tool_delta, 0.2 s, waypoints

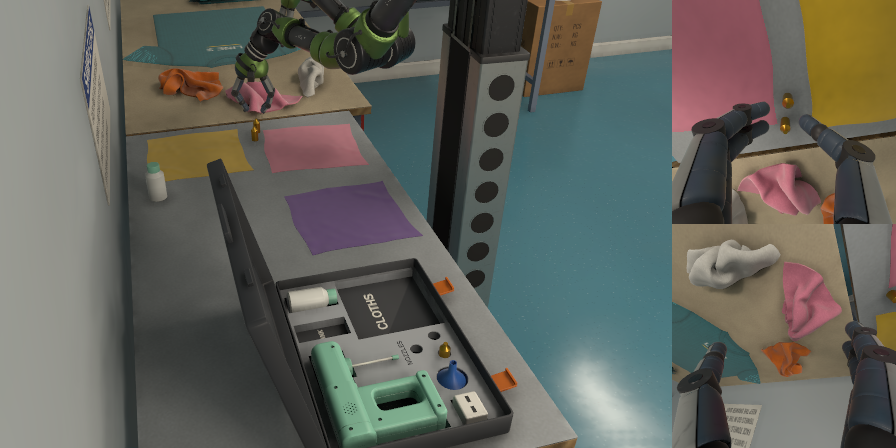R -155 641 2018, -24 94 24, -15 21 -97, 126, tips 0 -75 146, 12 74 147, -12 74 147. L -227 775 1747, 1 100 -1, -100 1 2, 32, tips 0 26 146, 12 -24 146, -12 -24 146. Base. Camera 884, 0 56 83, 100 0 0

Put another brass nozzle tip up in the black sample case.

R500500500 L489503497499499503501t500500500i500500501m500500500
